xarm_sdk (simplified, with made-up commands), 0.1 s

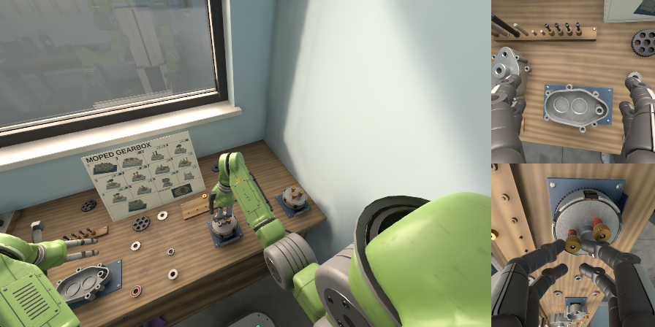R 495 -86 105, -3 31 -95, -100 -5 1, 16, tips 18 -16 147, 18 16 147, -18 15 147, -18 -15 147. L 512 394 165, 40 14 -91, 3 -99 -15, 126, tips 18 74 147, 18 -74 147, -18 -74 147, -18 74 147. Base. Camera 107 -32 779, 64 -28 -72, -41 -91 0
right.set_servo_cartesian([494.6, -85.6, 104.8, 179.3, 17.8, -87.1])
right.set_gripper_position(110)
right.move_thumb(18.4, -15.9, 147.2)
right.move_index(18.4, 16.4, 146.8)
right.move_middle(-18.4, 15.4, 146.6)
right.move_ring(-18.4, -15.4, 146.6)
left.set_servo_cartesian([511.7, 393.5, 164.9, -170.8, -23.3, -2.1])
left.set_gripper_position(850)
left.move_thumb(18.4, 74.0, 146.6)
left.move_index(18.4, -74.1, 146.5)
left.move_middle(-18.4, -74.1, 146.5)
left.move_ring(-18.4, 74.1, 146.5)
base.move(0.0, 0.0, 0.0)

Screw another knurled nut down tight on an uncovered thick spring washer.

right.set_servo_cartesian([500.8, -86.1, 104.4, 179.6, 17.7, -110.1])
right.set_gripper_position(0)
right.move_thumb(18.4, -3.3, 141.1)
right.move_index(18.4, -1.8, 138.8)
right.move_middle(-18.4, -1.1, 139.4)
right.move_ring(-18.4, 1.1, 139.4)
left.set_servo_cartesian([511.4, 393.6, 165.1, -170.8, -23.3, -2.1])
base.move(-0.1, 0.0, 0.0)
